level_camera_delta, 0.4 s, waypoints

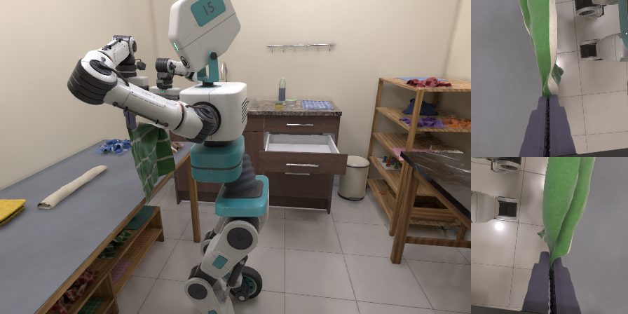R -324 307 1267, -7 100 2, -99 -7 16, 4. L -370 232 963, -7 100 2, 99 7 -15, 3. Base. Camera 1351, -1 35 94, 100 2 0

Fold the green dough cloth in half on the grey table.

R500500500500500500498 L500500500499500500498 B500500500
